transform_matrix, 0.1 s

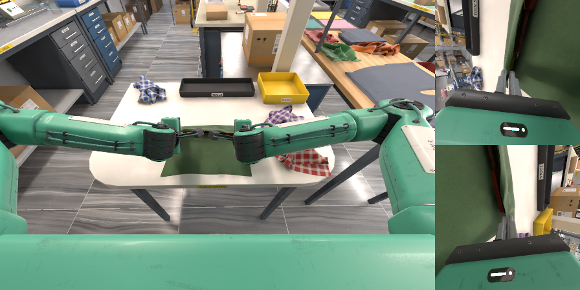R 529 -78 39, 77 0 -64, 64 0 77, 2. L 535 143 43, 77 0 -63, -63 0 -77, 7. Base. Head 0 52. Camera 130 0 482, 61 0 -79, 0 -100 0
right matrix: -0.002 0.637 0.771 0.529 1.000 0.004 -0.001 -0.078 -0.004 0.771 -0.637 0.039; gripper: 0.002
left matrix: 0.000 -0.633 0.774 0.535 -1.000 0.001 0.001 0.143 -0.001 -0.774 -0.633 0.043; gripper: 0.007
base: 0.000 0.000 0.000
head: -0.001 0.908

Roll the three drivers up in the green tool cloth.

right matrix: -0.001 0.627 0.779 0.521 1.000 0.004 -0.002 -0.078 -0.005 0.779 -0.626 0.035; gripper: 0.000
left matrix: -0.001 -0.621 0.784 0.527 -1.000 0.001 0.000 0.142 -0.001 -0.784 -0.621 0.039
